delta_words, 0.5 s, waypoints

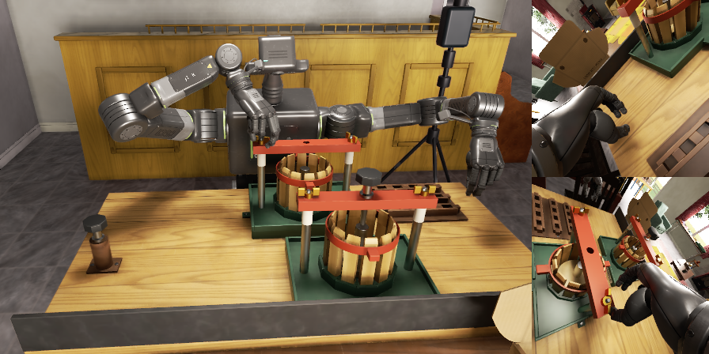R -9 425 1028, -1 100 0, 76 0 -65, 42, tips 14 18 124, 24 75 125, 6 75 125, -10 40 66, -22 39 60. L 548 536 962, 0 100 0, 19 0 98, 19, tips 15 -29 125, 24 -64 126, 7 -64 126, -10 -40 66, -21 -39 60. Base. Camera 674, 0 46 89, 100 0 0

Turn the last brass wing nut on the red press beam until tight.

R right 6 down 1 away 18 tipright 1 open 10t507489500i500501500m500501500r500500500l501501499 L right 0 tipaway 0t500500500i500500500m500500500r500500500l500500500 B499500500
